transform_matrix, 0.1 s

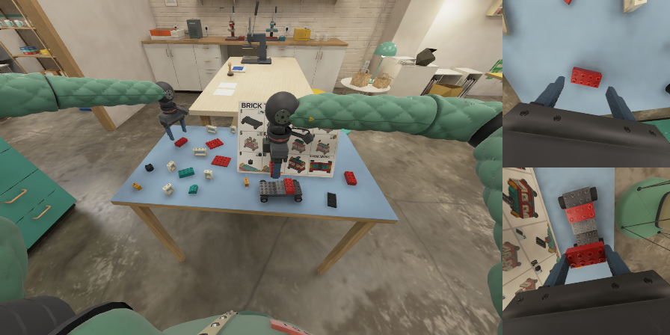R 571 -24 139, 0 -1 -100, -99 -12 0, 63. L 855 471 63, 0 -1 -100, -93 36 -1, 78. Base. Head 6 43. Camera 145 12 540, 72 8 -69, 11 -99 0
right matrix: 0.120 -0.993 0.000 0.571 -0.993 -0.120 -0.006 -0.024 0.006 0.001 -1.000 0.139; gripper: 0.063
left matrix: -0.360 -0.933 0.003 0.855 -0.933 0.360 -0.006 0.471 0.004 -0.005 -1.000 0.063; gripper: 0.078
base: 0.000 0.000 0.000
head: 0.107 0.751

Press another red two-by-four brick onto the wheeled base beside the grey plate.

right matrix: 0.119 -0.993 0.003 0.570 -0.993 -0.119 -0.003 -0.025 0.003 -0.002 -1.000 0.089; gripper: 0.053
left matrix: -0.360 -0.933 0.003 0.855 -0.933 0.360 -0.006 0.471 0.005 -0.005 -1.000 0.063
